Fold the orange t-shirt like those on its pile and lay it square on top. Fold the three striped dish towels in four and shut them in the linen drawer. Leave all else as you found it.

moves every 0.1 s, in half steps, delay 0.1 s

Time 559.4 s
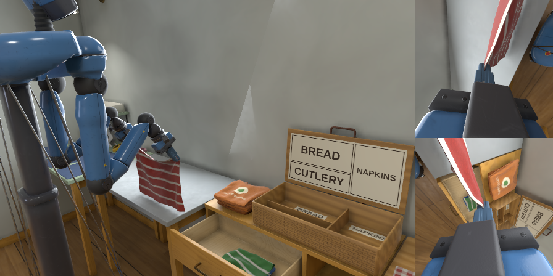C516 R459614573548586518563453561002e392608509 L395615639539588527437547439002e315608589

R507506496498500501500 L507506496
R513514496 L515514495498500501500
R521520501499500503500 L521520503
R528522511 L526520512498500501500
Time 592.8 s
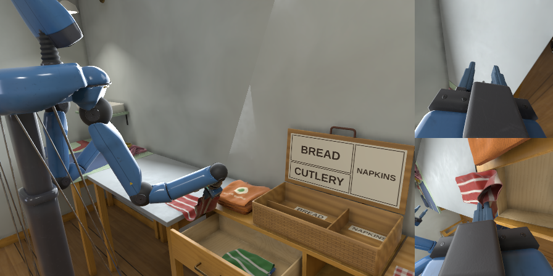C516 R488659566472575560554564445003e426628520 L376644664540583540441556443040e314632581

R479480521489500487500
R476478528487502487500
R475478530486502485500
R473482531486500485500
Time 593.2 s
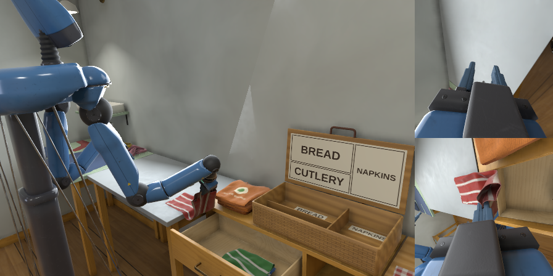C516 R484654571481583553559553439003e420630522 L376644664540583540441556443040e314632581

R473486531485500483500
R471492532485500483500
R472496534485500483500
R473498536483500484500
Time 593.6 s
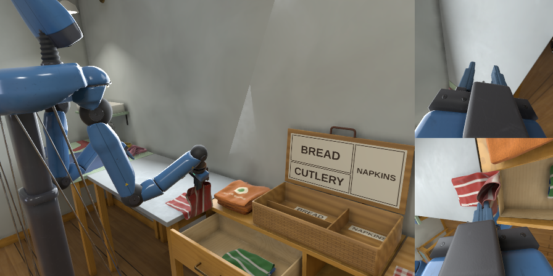C516 R478652579492590543565537433003e415631524 L376644664540583540441556443040e314632581

R473500536483500484500
R470500535483500484500
R472502534483500484500
R473502536483500484500
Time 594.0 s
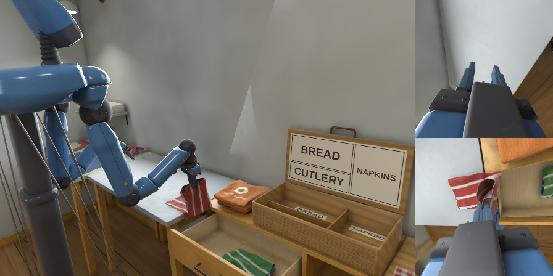C516 R472652585503595532568522430003e412632526 L376644664540583540441556443040e314632581

R474508533482500487500
R476516532483500488500
R478526531484498490500
R478530529484498490500
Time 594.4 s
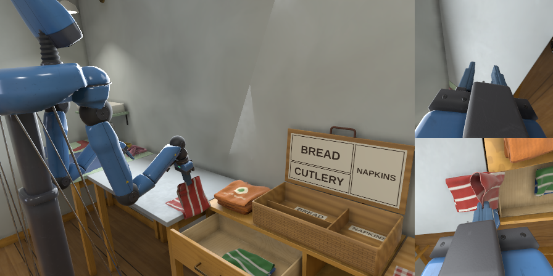C516 R466654593513597519569504428003e410631529 L376644664540583540441556443040e314632581

R479532526484500490500
R481532525485500492500
R479532526487500491500
R479530526487500491500
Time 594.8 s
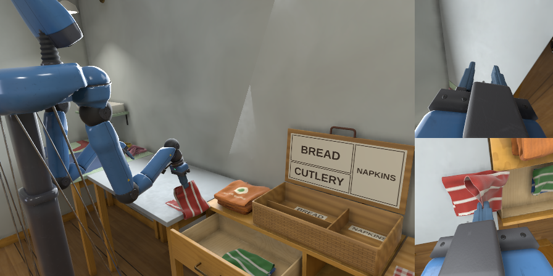C516 R462661599520598506570490429003e408631533 L376644664540583540441556443040e314632581

R479530526487500491500
R478532527486500489500
R479532526483502488500
R481530525481502489500
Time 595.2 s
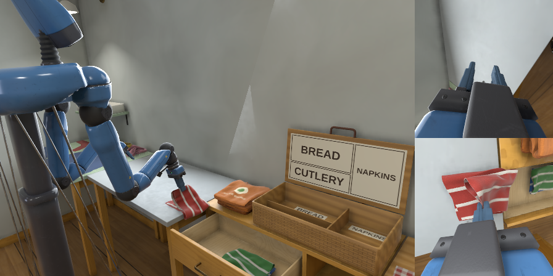C516 R457669605528596496568477431003e407630537 L376644664540583540441556443040e314632581

R480528523480502487500
R481528521479502484500
R487522515482500487500
R492512511489500492500
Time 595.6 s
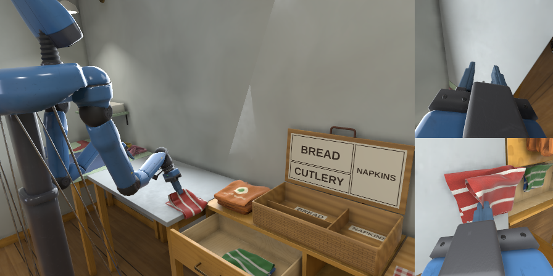C516 R452676611539590479563457435003e406627548 L376644664540583540441556443040e314632581

R496504504494500496500
hold
hold
hold
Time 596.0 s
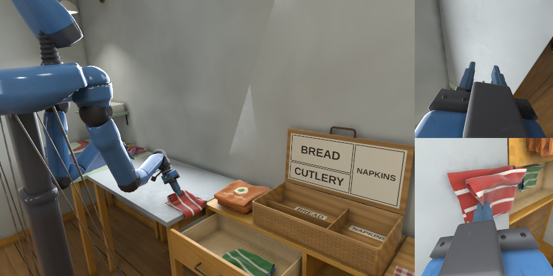C516 R452677612541588475562453437003e406626549 L376644664540583540441556443040e314632581

hold
R498504501496500496500
R497510504492500493500
R495512507488502488500
